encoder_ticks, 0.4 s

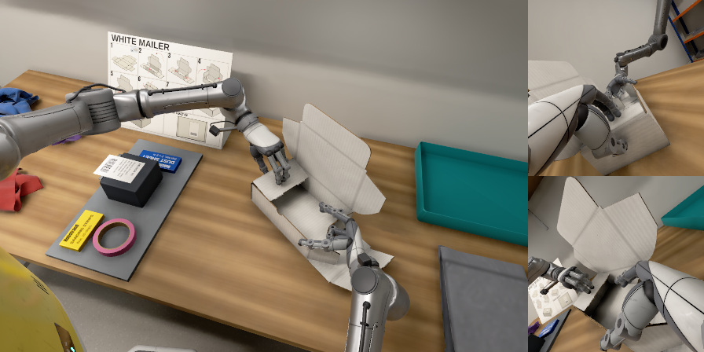R joints 24 25 -25 94 88 -47 29, 625 -24 78, -29 91 -28, 96 29 -6, 103, tips 9 -7 133, 25 111 135, 7 113 136, -11 44 71. L joints 44 46 -40 80 120 -62 -71, 654 160 75, 2 -45 -90, -4 89 -45, 45, tips 14 -21 134, 26 -81 135, 7 -82 135, -11 -44 71. Torso joints 763. Base. Camera 233 -254 754, 45 48 -76, 75 -66 3
2325,2337,1769,3113,3045,1517,2372,103,9,-7,133,25,111,135,7,113,136,-11,44,71,2553,2569,1589,2954,3410,1339,1236,45,14,-21,134,26,-81,135,7,-82,135,-11,-44,71,763,0,0,2048

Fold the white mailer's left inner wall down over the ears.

2321,2330,1776,3093,3066,1514,2352,101,10,-6,133,26,112,135,1,114,135,-11,44,72,2626,2592,1469,3020,3280,1376,1384,32,14,-29,133,26,-77,135,7,-78,135,-11,-44,68,761,0,0,2048
